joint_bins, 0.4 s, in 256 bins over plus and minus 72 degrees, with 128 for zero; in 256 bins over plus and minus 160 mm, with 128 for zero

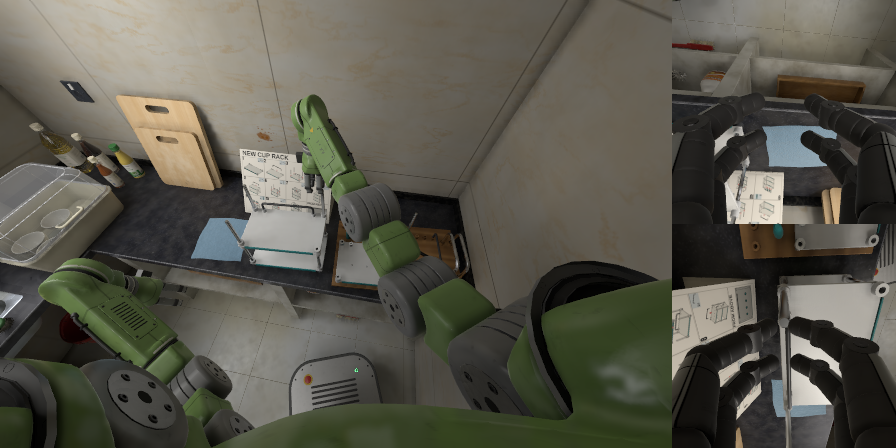R joints -16 47 38 20 131 133 -17, 657 -32 324, 0 0 -100, -96 27 0, 9, tips 18 -13 146, 18 12 147, -18 13 146, -18 -12 146. L joints 45 -24 63 75 140 137 -18, 393 437 214, 22 -5 -97, 26 97 0, 32, tips 18 24 147, 18 -24 147, -18 -23 147, -18 24 146. Torso joints 817. Base. Camera 106 -10 876, 57 -9 -81, -16 -99 0

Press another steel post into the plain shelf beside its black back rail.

128 128 127 128 128 128 128 1 128 132 128 128 124 128 128 125 128 128 132 128 128 128 128 128 128 128 128 65 128 128 128 128 128 128 128 128 128 128 128 128 128 128 128 128
